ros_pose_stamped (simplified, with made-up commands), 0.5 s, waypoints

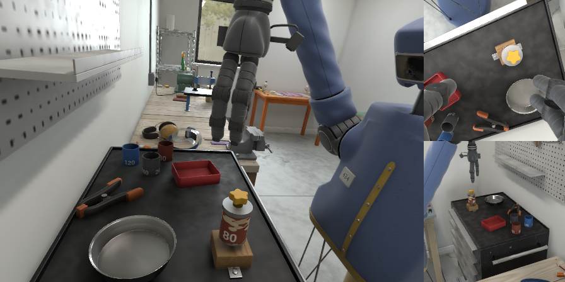R 572 118 266, 0 0 -100, 42 91 0, 109, tips 0 -67 177, 15 65 178, -15 65 178. Camera 685 534 385, -16 -92 -36, -99 13 10
pose: {position: {x: 0.5722, y: 0.1180, z: 0.2660}, orientation: {x: 0.217, y: 0.976, z: -0.002, w: 0.001}}
gripper: {position: 0.1089}
thumb: {thumb_x: 0.0000, thumb_y: -0.0667, thumb_z: 0.1766}
index: {index_x: 0.0152, index_y: 0.0647, index_z: 0.1785}
middle: {middle_x: -0.0152, middle_y: 0.0647, middle_z: 0.1785}

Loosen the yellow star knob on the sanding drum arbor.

pose: {position: {x: 0.5695, y: 0.1765, z: 0.2732}, orientation: {x: 0.251, y: 0.968, z: 0.000, w: 0.001}}
gripper: {position: 0.1094}
thumb: {thumb_x: 0.0000, thumb_y: -0.0667, thumb_z: 0.1768}
index: {index_x: 0.0152, index_y: 0.0658, index_z: 0.1782}
middle: {middle_x: -0.0152, middle_y: 0.0658, middle_z: 0.1782}
